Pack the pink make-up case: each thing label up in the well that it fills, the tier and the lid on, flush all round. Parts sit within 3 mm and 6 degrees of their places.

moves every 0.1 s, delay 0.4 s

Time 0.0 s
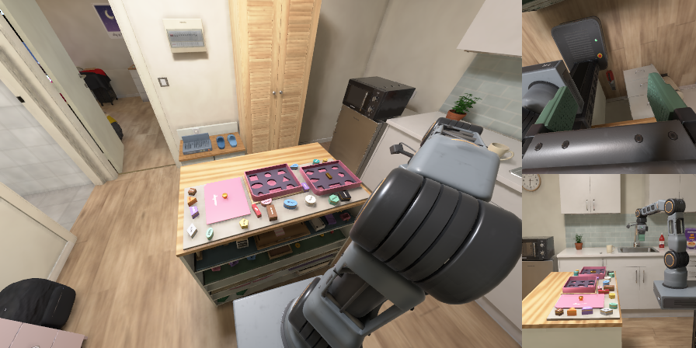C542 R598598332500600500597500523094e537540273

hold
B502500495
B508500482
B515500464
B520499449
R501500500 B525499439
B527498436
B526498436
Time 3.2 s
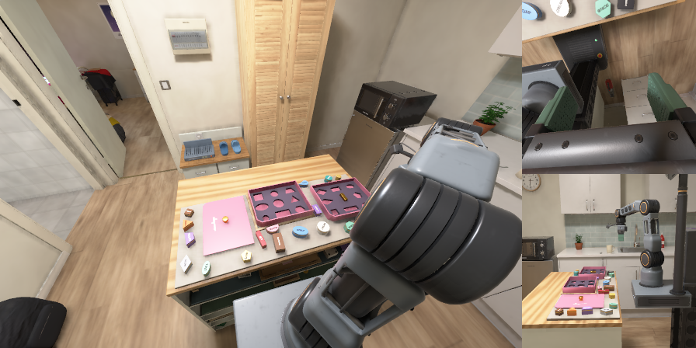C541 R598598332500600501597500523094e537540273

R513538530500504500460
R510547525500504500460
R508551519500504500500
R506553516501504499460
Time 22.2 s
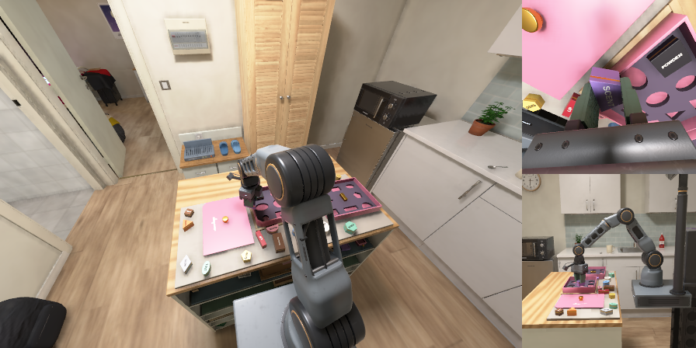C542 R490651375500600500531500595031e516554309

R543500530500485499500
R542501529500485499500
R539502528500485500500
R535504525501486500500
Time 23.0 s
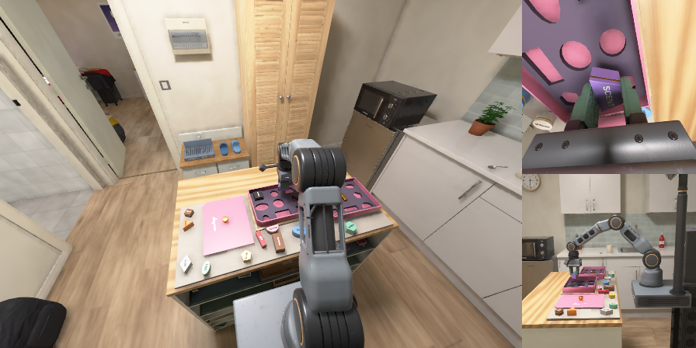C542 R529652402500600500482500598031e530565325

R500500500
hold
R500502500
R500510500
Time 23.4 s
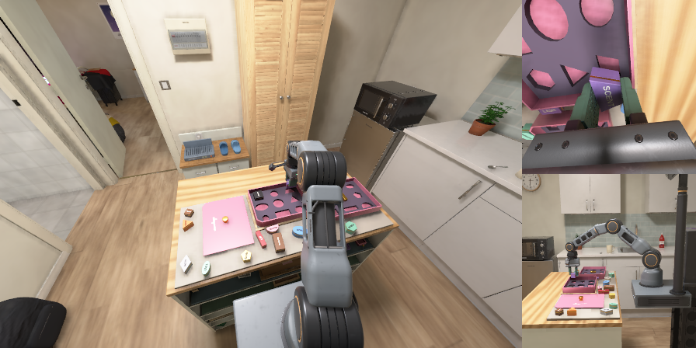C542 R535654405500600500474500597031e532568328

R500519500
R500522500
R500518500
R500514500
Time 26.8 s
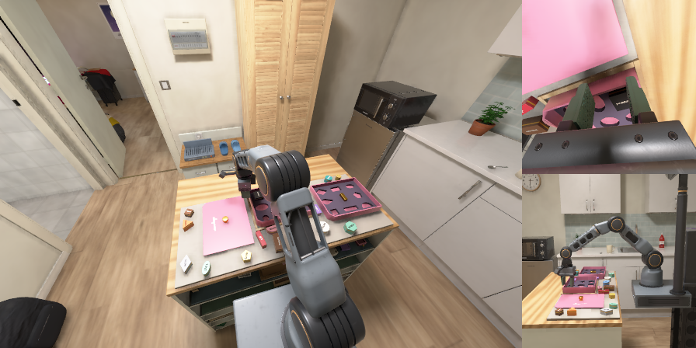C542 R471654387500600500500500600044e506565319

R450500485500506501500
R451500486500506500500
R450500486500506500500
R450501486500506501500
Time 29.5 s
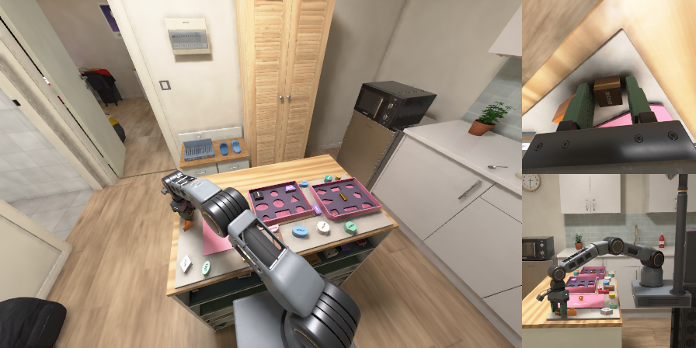C542 R414668370500600500524500597044e475592316

hold
hold
hold
R500494500
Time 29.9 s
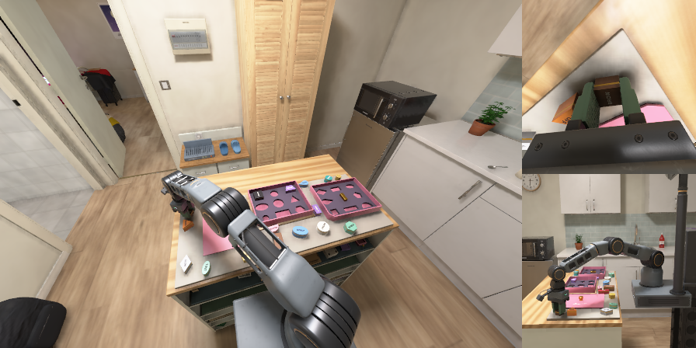C542 R414668370500600500524500597029e475592316

R501487500
R508477500500502500500
R517470500500504500500
R531471500500506500500
R543478499500508499500
R551487500500509499500
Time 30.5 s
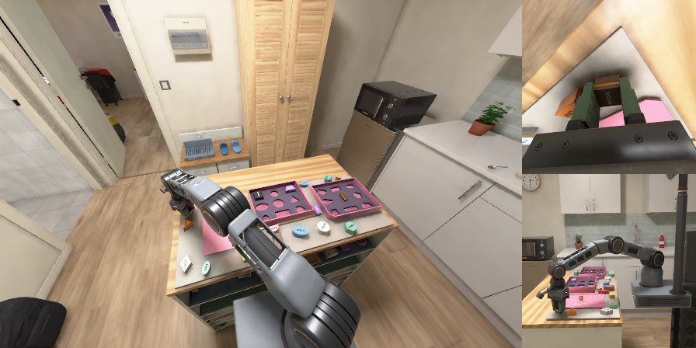C542 R417661370500600500526500597029e477588316

R553494500500509500500
R553498500499509500500
R553500499499510499500
R553500499500510499500
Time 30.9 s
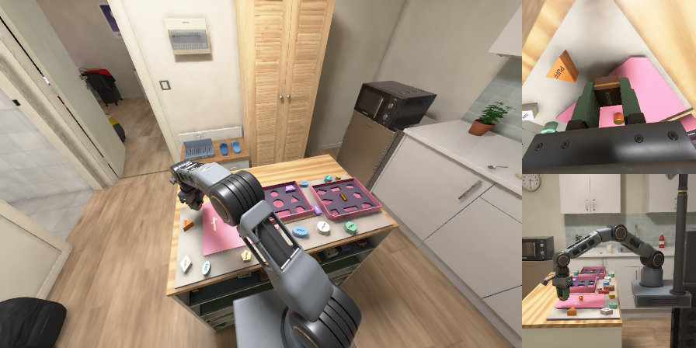C541 R432653370500600500536500593029e487571313

R553500500500510500500
R553500500500510500500
R552500500500509499500
R552500500500509499500
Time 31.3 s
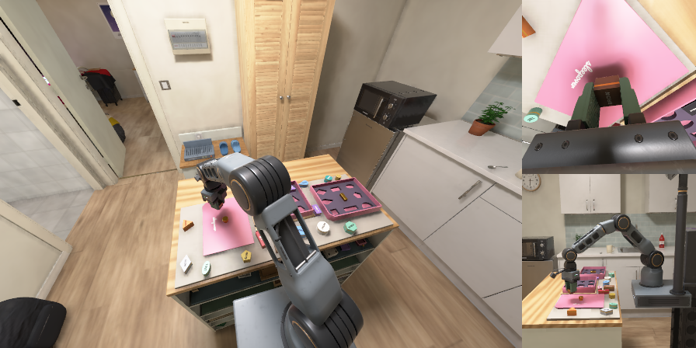C542 R456652370500600500549500587029e500560310

R552500500500510500500
R553500500500510500500
R553500500500510499500
R553500501500510499500
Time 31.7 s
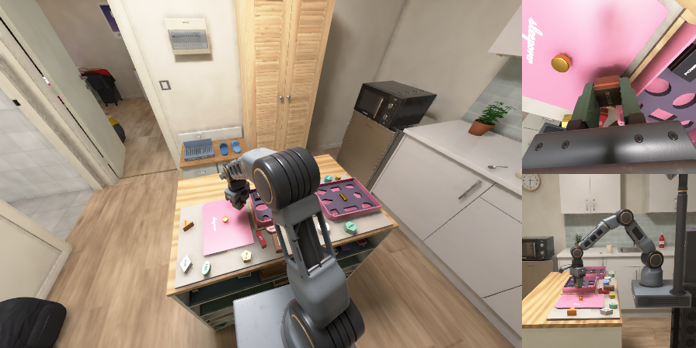C542 R479652370500600500561500579029e511554307

R552500501500509499500
R552499500500509500500
R552500500500510500500
R553500501500510499500
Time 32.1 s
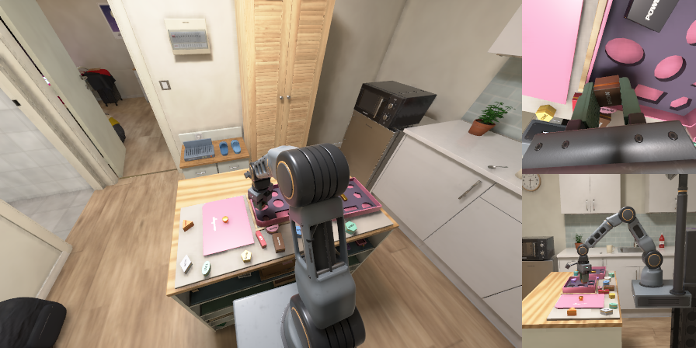C542 R503652370500600500573500568029e520550305

R553500501499510499500
R552500501500510499500
R552500501500509499500
R552500501500509500500
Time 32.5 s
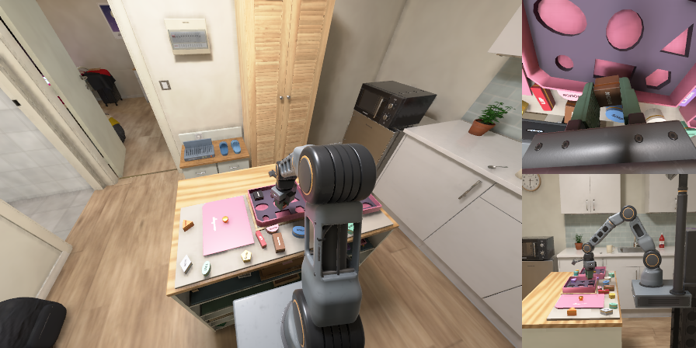C542 R526652370500600500582500557029e529549303

R553500501500510500500
R553500501500510499500
R552500501500510499500
R548502501500509499500
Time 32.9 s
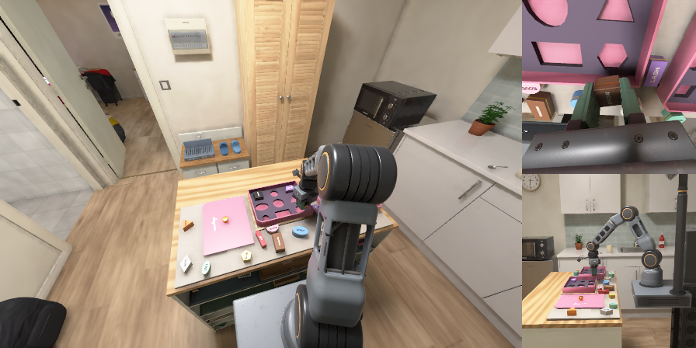C542 R552652370499600500590501543029e537549304

R544504501500508500500
R534505501500507500500
R523506501500505499500
R511504501500503499500
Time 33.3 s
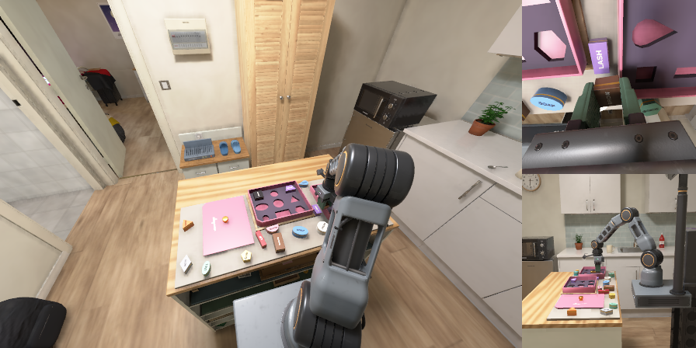C542 R572653370500600500595500531029e546552306

hold
hold
hold
R500508500
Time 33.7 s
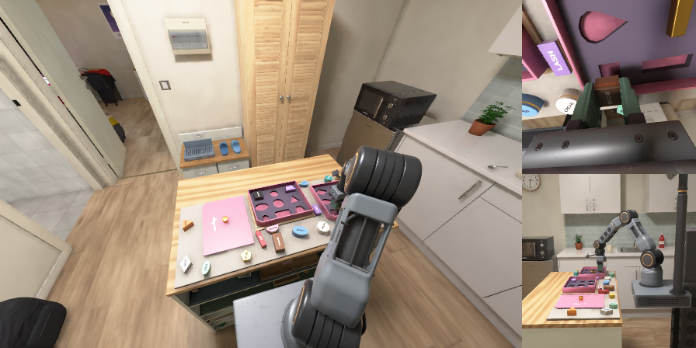C542 R582655370500600500597500523029e551555308

R500516500
R500519500
R499517500
R500514500
R500510500
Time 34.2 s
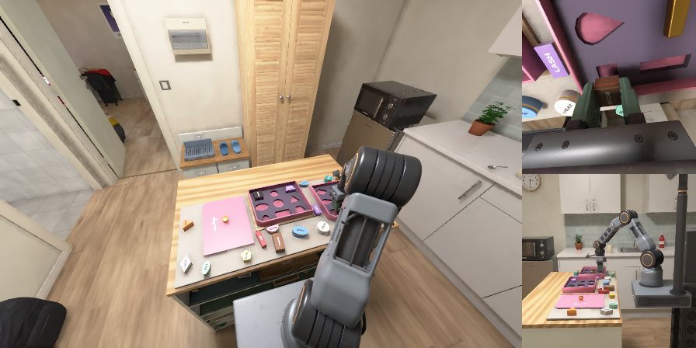C541 R583657370500600500597500523029e552556310

R500505500
hold
R500500500
hold
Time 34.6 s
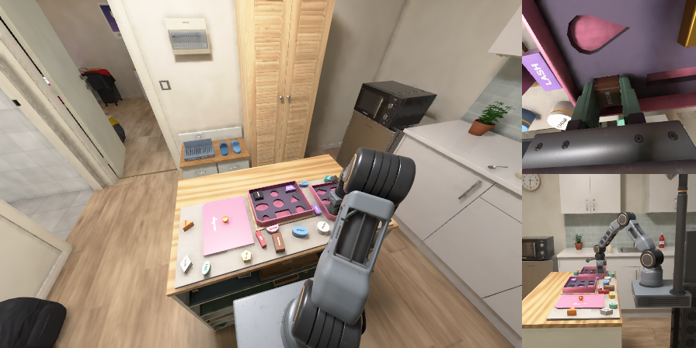C542 R582665370500600500597500523029e554559313

R500500500500501500510
R500500500500501500509
hold
hold
hold
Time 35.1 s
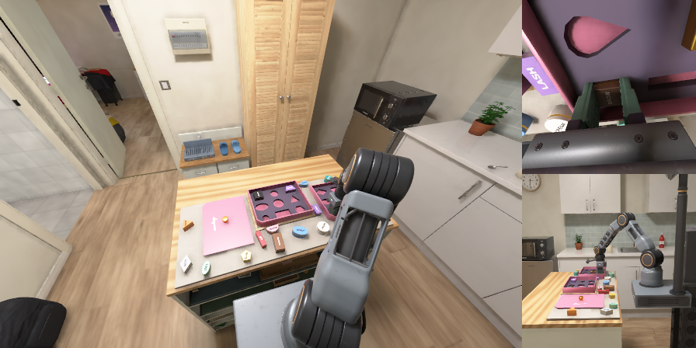C542 R582665370500600500598500522029e554559313

hold
hold
hold
R500488500
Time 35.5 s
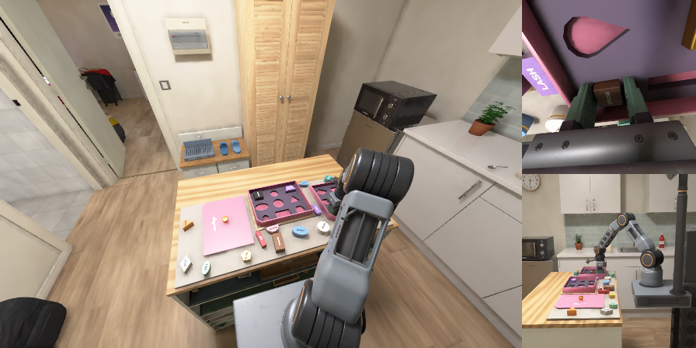C542 R582665370500600500598500522038e554559313

R499478499
R492477492500501500500
R484482483500503500525
R476489475500504500500
R472494470499506500500
R472498470499507500500
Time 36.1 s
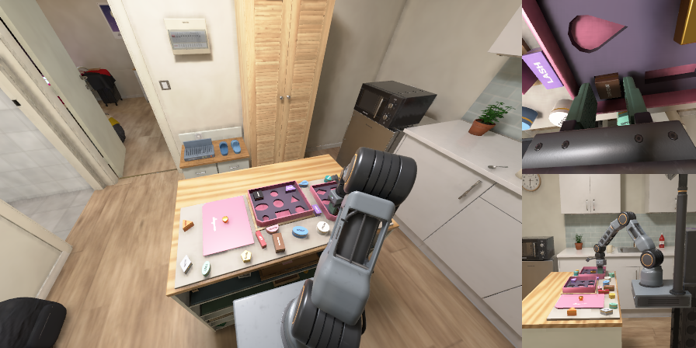C542 R581658369500600500598500521038e551555309

R474501473500506500500
R480502479500505500500
R486502485500504501500
R493502492
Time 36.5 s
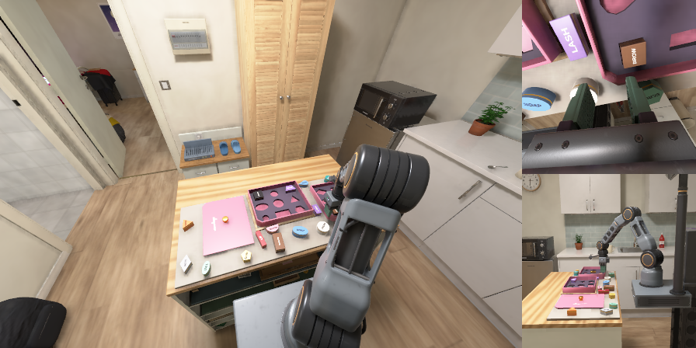C542 R571655358501600500599500514053e544548299

R498501498499501500500
hold
hold
R500502501500505500500
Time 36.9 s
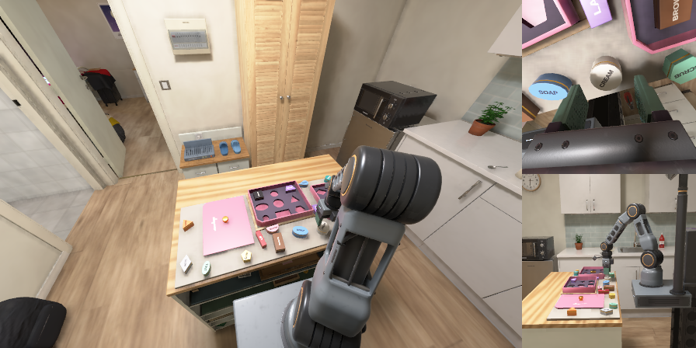C542 R563655350500600500600500507063e541545294

R500506502500509500500
R500517502500507500500
R500526501
R500525500
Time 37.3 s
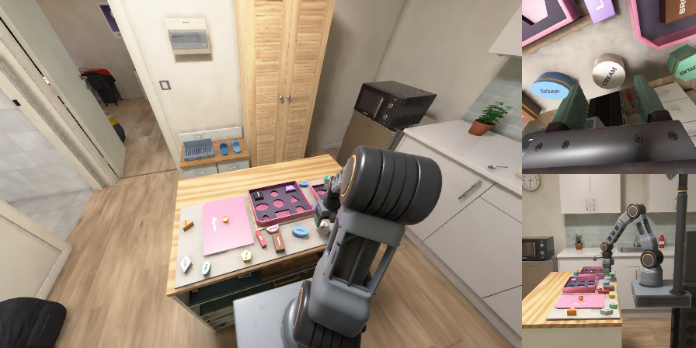C541 R563656350500600500600500506063e541545294

R500518500
R500509499
hold
hold
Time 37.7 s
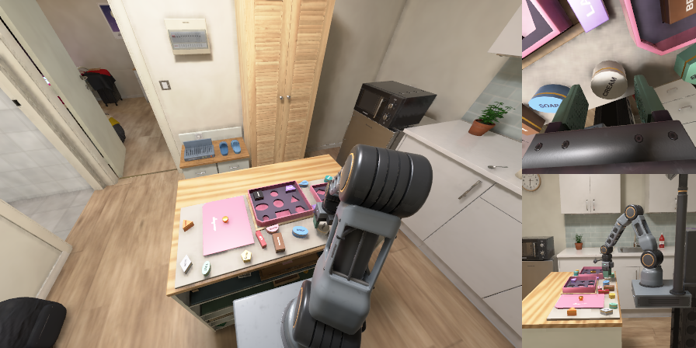C542 R563664350500600499600500497063e544549301

R500500501500500500476
hold
R500500500
hold
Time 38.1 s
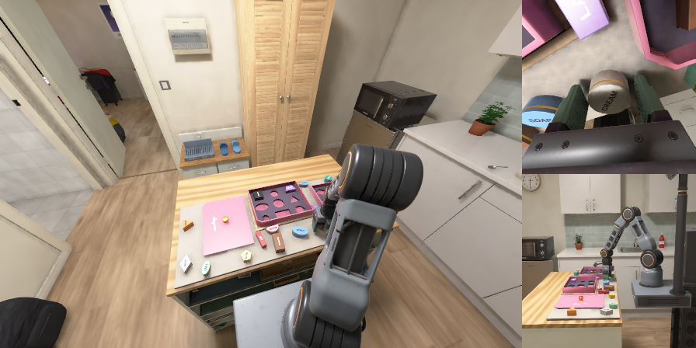C542 R563667350500600500600500497063e544550302

hold
hold
hold
hold
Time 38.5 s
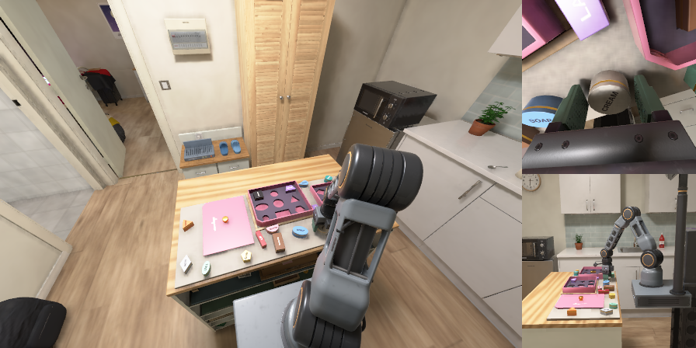C542 R563667350500600499600500497056e544550303

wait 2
R500494500
R499487501
R495479504500498500500
R489473509500495500500
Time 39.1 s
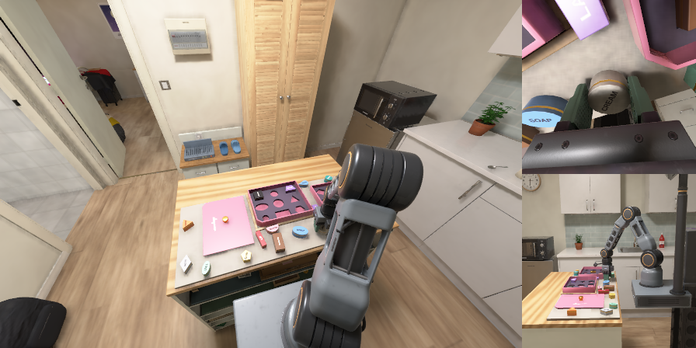C542 R563667350500600499600500497048e544550302

R479474516500493500500
R470479522500492500500
R465487527500490501500
R464494528500489501500
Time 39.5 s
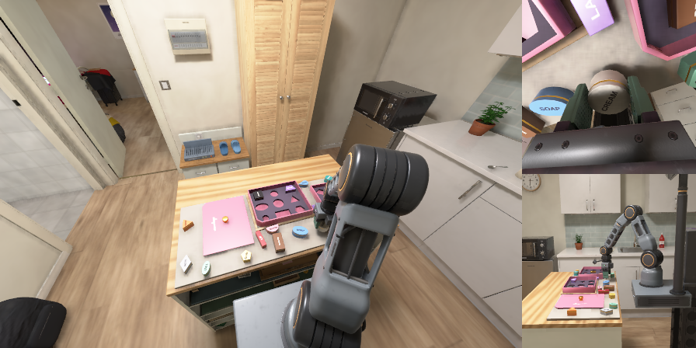C542 R561659352500600500600500501048e541547297

R463498528500490500500
R463500528501490500500
R463501528500489501500
R463501529500489501500
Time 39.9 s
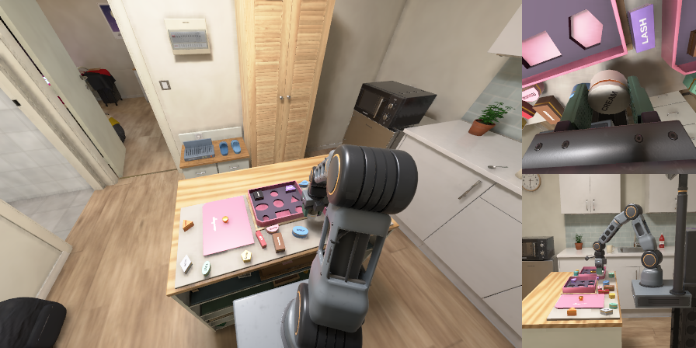C542 R546652363500600499599500515048e536547300

R465502527500490501500
R469504523501490500500
R477506517501492500500
R484506512500494501500
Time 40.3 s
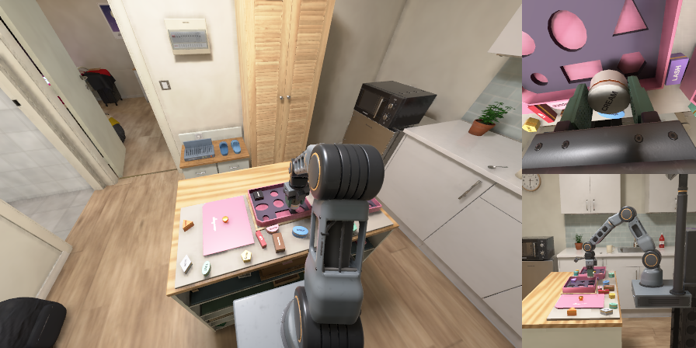C542 R530652376500600499595500531048e530551308

R492504507
hold
hold
hold
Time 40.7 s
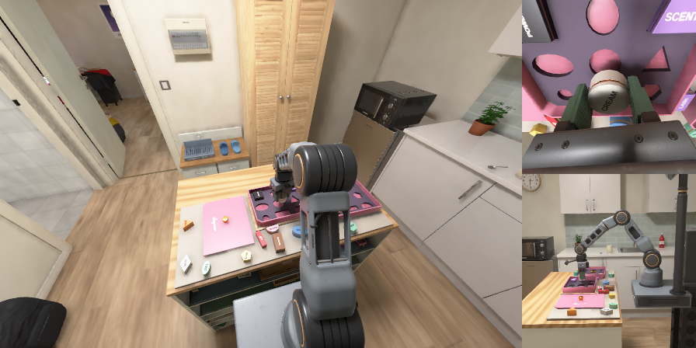C542 R518655384500600499590500543048e526556314

R501510500
R501520500
R500522501
R500518501
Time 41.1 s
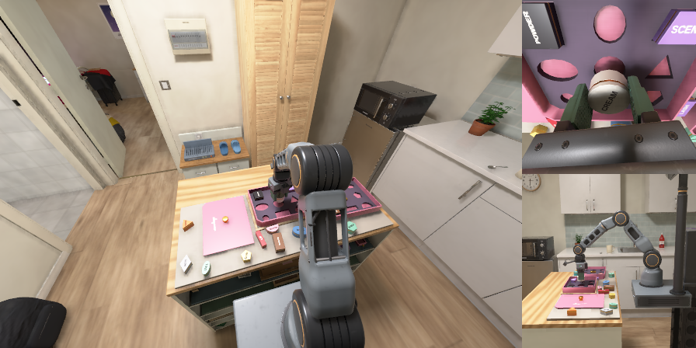C542 R518655384500600500590500543048e526556315

R500514500
R500510499
R500505499
R500501500
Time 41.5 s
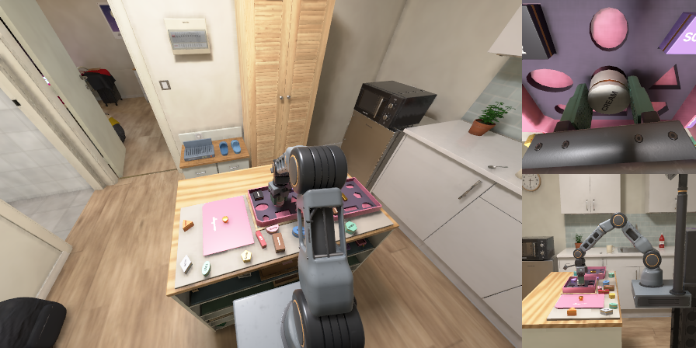C542 R518664385500600500590500543048e525560319

hold
hold
R500500500500500500510
R500500500500500500509
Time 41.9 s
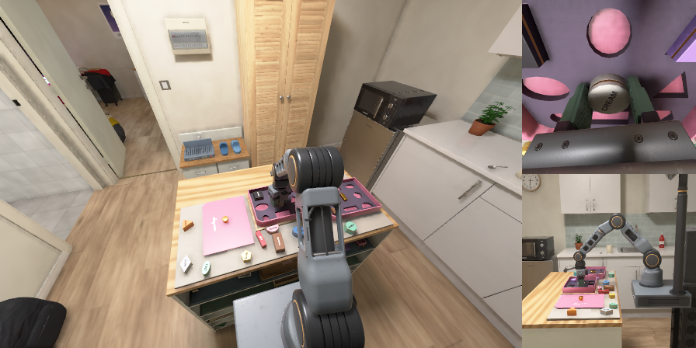C542 R518667384500600500590500543048e525561320

hold
hold
hold
hold
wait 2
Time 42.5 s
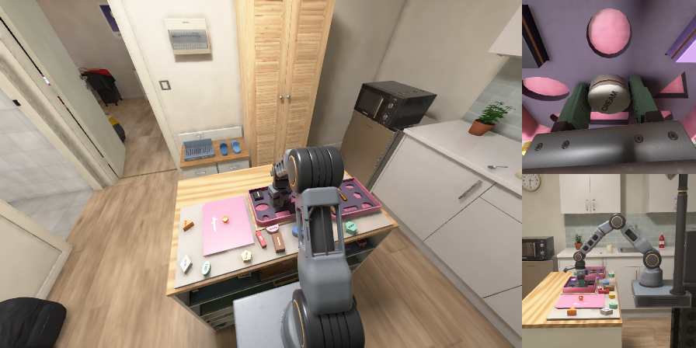C542 R518667384500600500590500543057e525561320

R500494500
R500489500
R500484500
R499482498500500500495
R494482489500502500500
R488485477500504499500
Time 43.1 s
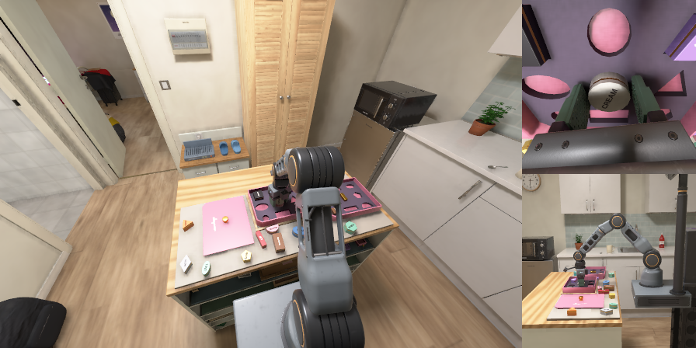C542 R518664384500600500590500543057e525560319

R482489466500507499500
R478493460500509500500
R477497458500510500500
R477499457499510500500
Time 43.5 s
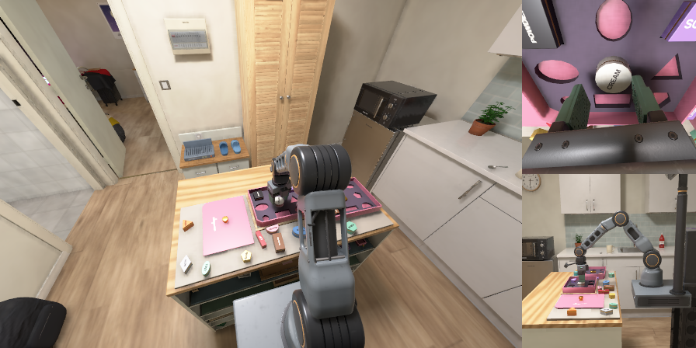C542 R516657379500600500592500540052e524554312

R477500457499510501500
R478500458500511501500
R478500458500511500500
R477500458500511500500
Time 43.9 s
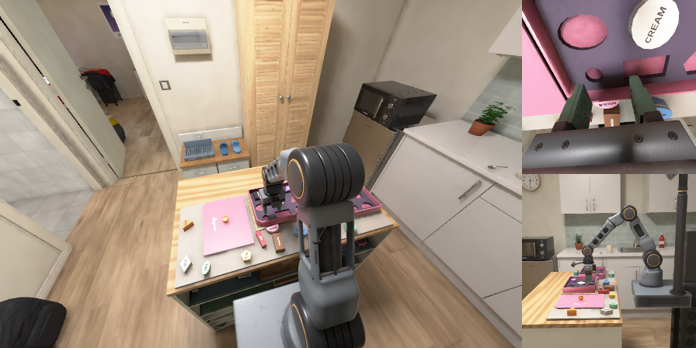C542 R506655361501600500596499526052e522548300

R477501457499511500500
R478501458499511500500
R479501461500510500500
R480501465500510501500
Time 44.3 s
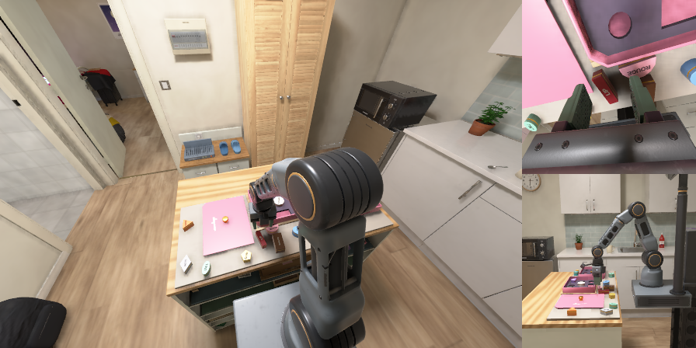C542 R496655343500600501600500510052e521543288

R485502473499508501500
R490502481499506500500
R494502490
hold
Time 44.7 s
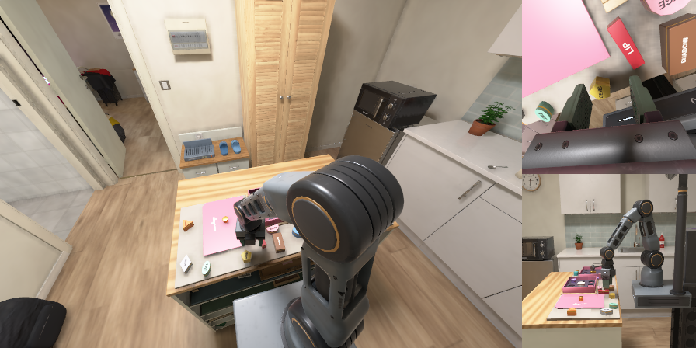C541 R486655326500600501600500494052e521542280

hold
hold
hold
R498501502500501501500
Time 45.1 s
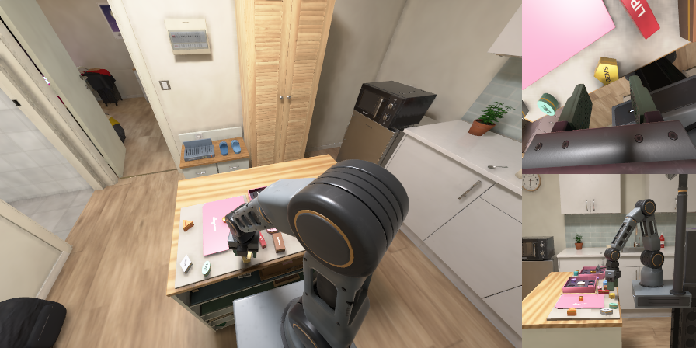C541 R483656320501600500599499489052e520541279

R497505503500503501500
R498517502500502500500
R499527500
R500526500
